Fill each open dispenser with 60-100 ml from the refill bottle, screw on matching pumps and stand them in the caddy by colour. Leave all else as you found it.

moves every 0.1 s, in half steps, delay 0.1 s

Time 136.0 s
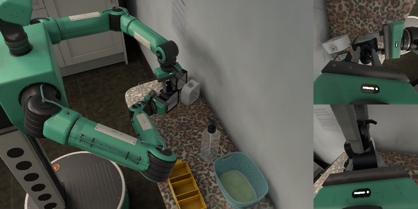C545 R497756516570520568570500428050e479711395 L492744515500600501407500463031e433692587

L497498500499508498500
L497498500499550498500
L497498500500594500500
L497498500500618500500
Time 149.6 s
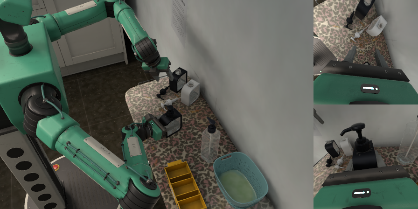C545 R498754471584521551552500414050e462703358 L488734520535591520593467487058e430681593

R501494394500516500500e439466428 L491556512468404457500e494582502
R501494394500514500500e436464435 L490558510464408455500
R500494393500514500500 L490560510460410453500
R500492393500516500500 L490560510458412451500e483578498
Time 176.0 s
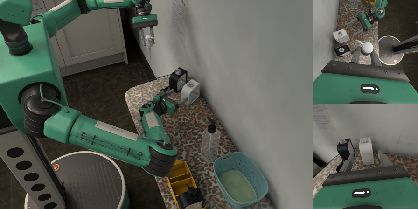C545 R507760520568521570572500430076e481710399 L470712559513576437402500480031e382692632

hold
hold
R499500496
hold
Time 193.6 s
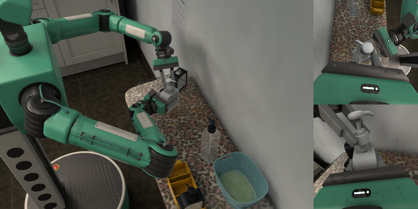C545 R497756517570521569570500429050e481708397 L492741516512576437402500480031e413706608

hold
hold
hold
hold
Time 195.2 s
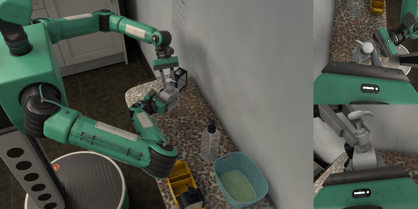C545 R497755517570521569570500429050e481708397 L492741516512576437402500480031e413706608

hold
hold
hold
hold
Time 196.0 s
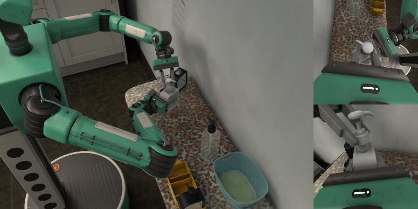C545 R497756517570521569570500429050e481708397 L492741516512576437402500480031e413706608

hold
hold
hold
hold
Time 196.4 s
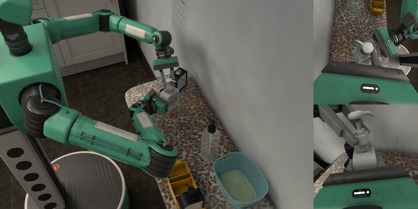C545 R497756517570521569570500429050e481708397 L492741516512576437402500480031e413706608

hold
hold
hold
hold
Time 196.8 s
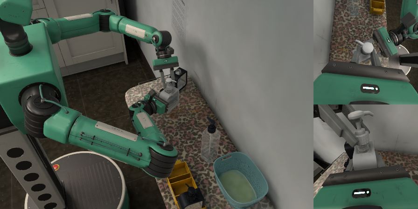C545 R497756517570521569570500429050e481708397 L492741516512576437402500480031e413706608

hold
hold
hold
hold
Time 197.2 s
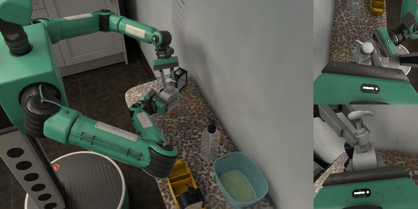C545 R497756517570521569570500429050e481708397 L492741516512576437402500480031e413706608

hold
hold
hold
hold
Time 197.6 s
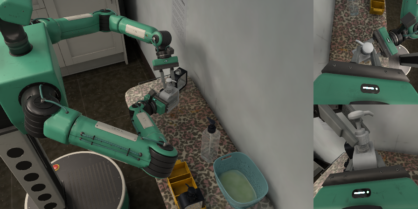C545 R497756517570521569570500429050e481708397 L492741516512576437402500480031e413706608

hold
hold
hold
hold
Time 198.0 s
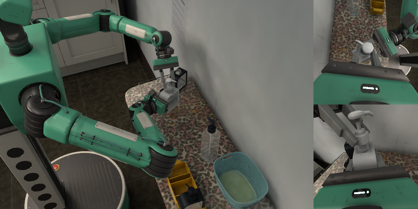C545 R497756517570521569570500429050e481708397 L492741516512576437402500480031e413706608

hold
hold
hold
hold
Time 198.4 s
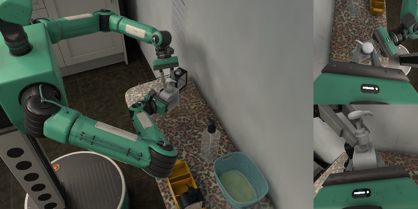C545 R497756517570521569570500429050e481708397 L492741516512576437402500480031e413706608

hold
hold
hold
hold
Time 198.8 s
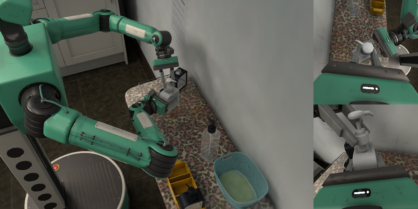C545 R497756517570521569570500429050e481708397 L492741516512576437402500480031e413706608

hold
hold
hold
hold
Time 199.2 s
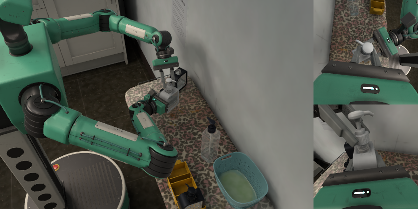C545 R497756517570521569570500429050e481708397 L492741516512576437402500480031e413706608

hold
hold
hold
hold
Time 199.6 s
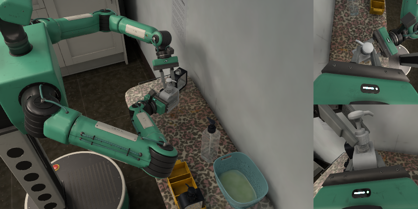C545 R497756517570521569570500429050e481708397 L492741516512576437402500480031e413706608

hold
hold
hold
hold
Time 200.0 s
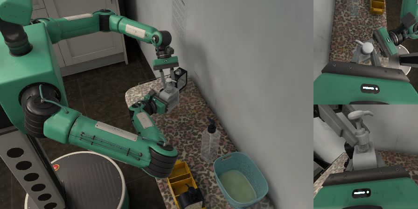C545 R497756517570521569570500429050e481708397 L492741516512576437402500480031e413706608

L496502498
L493504498
L493506498
L494506499500502500500
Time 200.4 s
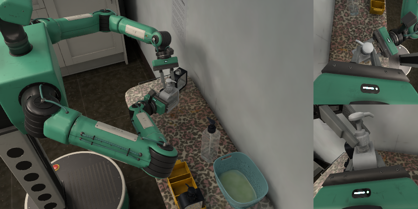C545 R496755517570521569570500429050e481708397 L492741516513577437402500480031e413707609

L496506498500516500500
L496508498500530500500
L497510500502538499500
L497512500502538499500
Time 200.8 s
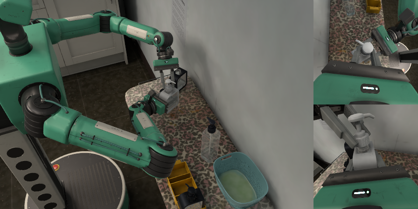C545 R496756517570521568570499429050e481708397 L491742516504576435400500494031e416707605

L498506497500538500500
L497502500499536498500
L497502500499522498500
hold
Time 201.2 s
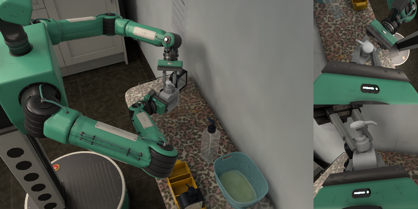C545 R497756517570521568570499429050e481708397 L491744516487576437402500520031e420707600

hold
hold
hold
hold
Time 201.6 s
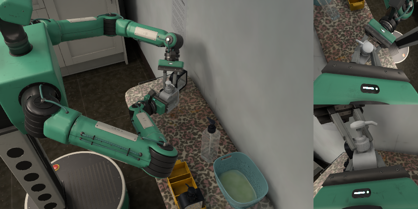C545 R496756517570521569570499429050e481708397 L491744516486576437402500521031e420707600

hold
hold
hold
hold
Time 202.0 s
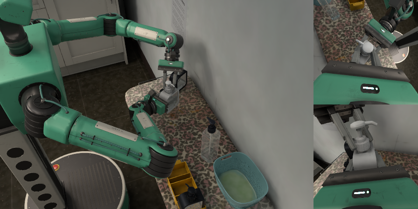C545 R497756517570521569570499429050e481708397 L491744516486576437402500521031e420707600

L497500500500500500540
L497500500500500500540
R497498500501500502500 L499500498500500500540
L500498500502500499525
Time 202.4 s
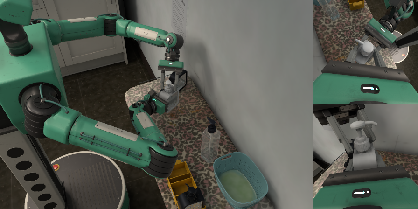C545 R497755517570520569570499429050e481708397 L491744516486576437402500522061e420707600

hold
hold
L497500500510494497500
L497500500535482494500
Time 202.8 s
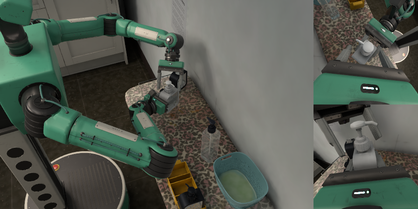C545 R496755517570521569570500429050e481708397 L491744516486577438402500522086e421707599

L497500500557468492500
L499498498564456495500
L499500498566444501476
L499500498564434509500
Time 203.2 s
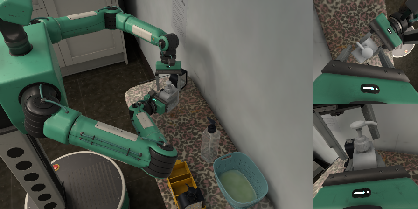C545 R496755517570521569570500429050e481708397 L491745516501596471400499496086e427691596

L497498500552442509500
L498498501528468504500
L498498504508490501500
hold
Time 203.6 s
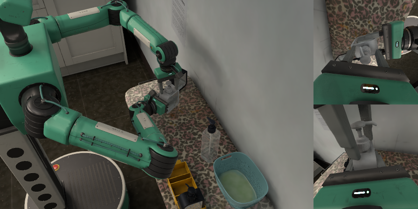C545 R497756516570521569570500429050e481708397 L492745515501600500407501464062e433684588

hold
hold
hold
hold
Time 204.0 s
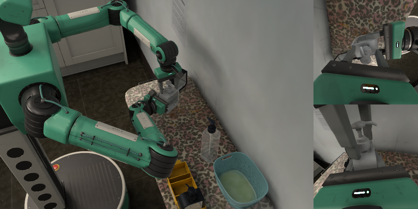C545 R496756517570521569570500429050e481708397 L492745516500600500407500463062e434684588

hold
hold
L497498500
hold
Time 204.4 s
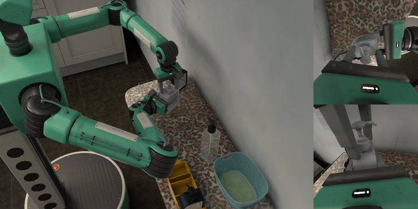C545 R496756517570521569570500429050e481708397 L492745516500600500407500464062e434684588

hold
hold
hold
hold
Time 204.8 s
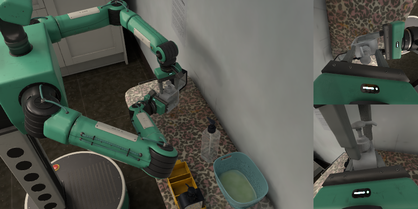C545 R496756517570521569570500429050e481708397 L492745516500600500407500464062e434684588

hold
hold
hold
hold
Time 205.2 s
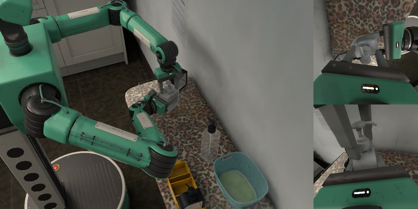C545 R496756517570521569570500429050e481708397 L492745516500600500407500464062e434684588

hold
hold
L497498500500500500488
L497496500500500500460
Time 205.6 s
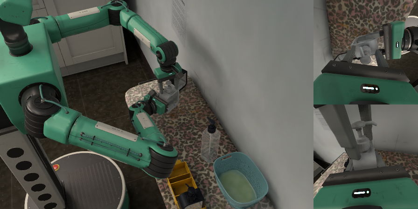C545 R496756517570521569570500429050e481708397 L492745516500600500407500464062e434684588

L497496500500500500460
L496498501500500500461
hold
L497498500500508500500
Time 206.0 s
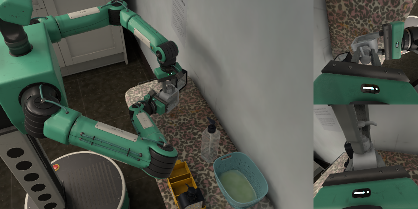C545 R496756517570521569570500429050e481708397 L491745515500600500407500464031e434684587

L498498501500548500500
L498498501500594500500
L497498502500618500500
L497498502500622500500
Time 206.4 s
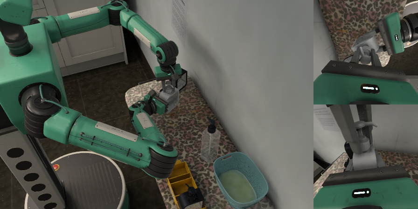C545 R496756517570521569570500429050e481708397 L491745515500600500400500497031e434684587

L498500501499624498500
L498500501500624497500
L498498501500622497500
L497498500500622497500
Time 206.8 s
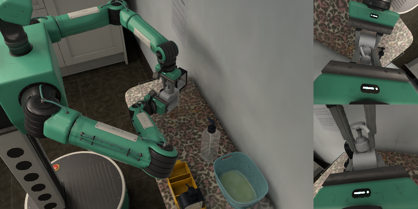C545 R497756517570521569570500429050e481708397 L491745516500600500435500576031e434684588

L499498498500624497500
L500498500500624497500
L500498500499622498500
L500498500499622498500e500490500
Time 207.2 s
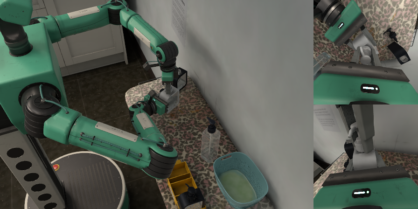C545 R497756516570520569570500429050e481708397 L491745516499600500518500598031e434683587

L499498498499624498500
L499498498500624497500
L498498497499622498500
L499498498499622498500
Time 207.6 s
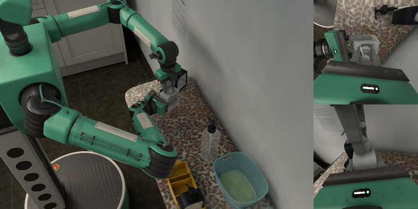C545 R497756516570520569570500429050e480708397 L491745516499600501592500539031e434681587

L499498498498624497500
L498498497498624497500
L498498497499624498500
L498498497499624498500
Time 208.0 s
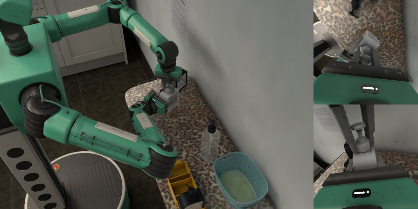C545 R496756516570520569570499429050e481708397 L491745516500600501593501463031e434681587

L498498497497622500500
L496498498497622500500
L496498498497624500500
L496498498499616498540
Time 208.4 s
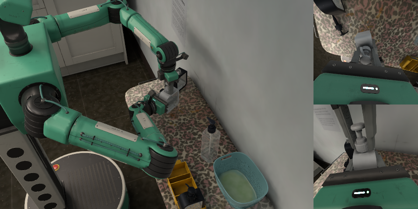C545 R496756516570521569570500429050e481708397 L492745516500600501530501404031e434681587

L496498498500574500540
L497498500500528500540
L498498501498504501527
hold
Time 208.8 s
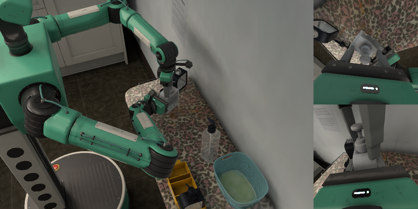C545 R496756517570521569570500429050e481708397 L491745516500600501475501403077e434681587

hold
L497498500500492497500
L497498500502452499500
L497498500500408500500
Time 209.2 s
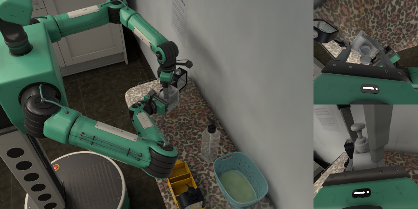C545 R496756517570521569570500429050e481708397 L491745516501600501480501402088e434681587

L497498500500384500500
L498498501500380500500e500496500
L498498501500380500500
L497498500500380500500
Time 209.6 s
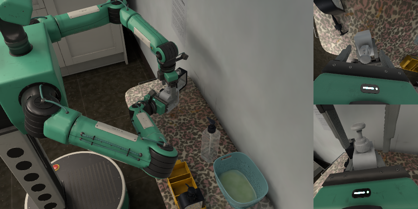C545 R496756517570521569570500429050e481708397 L491745516500600501558500419088e434681587

L497498500500380500500
L498498501500380500500
L498498501502378499500
L496498501502380499500
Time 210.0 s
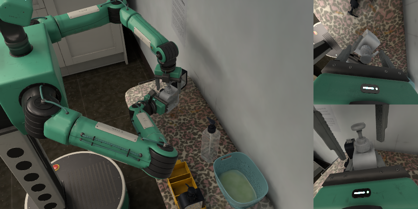C545 R496755517570521569570500429050e481708397 L491745515500600500598500482088e434681587

L497498500499380498500
L498498501499380498500
L498498501500380500500
L497498500500380500500
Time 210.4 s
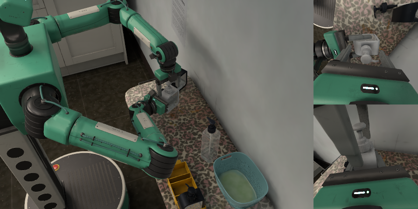C545 R496756517570521569570500429050e481708397 L492745516500600500577500564088e434682588

L497498500500380500500
L496498501500380500476
L497498502500378500500
L498498501500388500500
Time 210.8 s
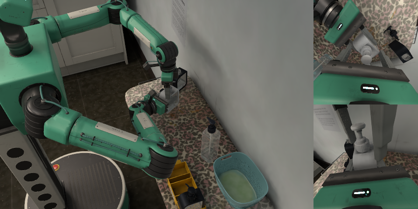C545 R496756517570521569570500429050e481708397 L491745515500600500490500600075e434683588

L498498501500428500500
L497498500500472500500
hold
hold
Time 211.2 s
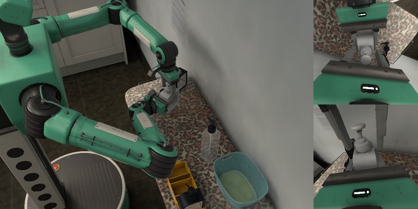C545 R496756517570521569570500429050e481708397 L491745516500600500449500586064e434683588

hold
hold
hold
L498498501500500500460
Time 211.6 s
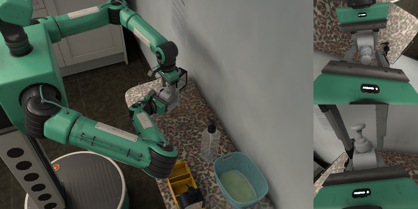C545 R496756517570521569570500429050e481708397 L491745516500600500449500586064e434683588

L498498501500500500460
L497498500500500500460
L497498500500500500460
hold
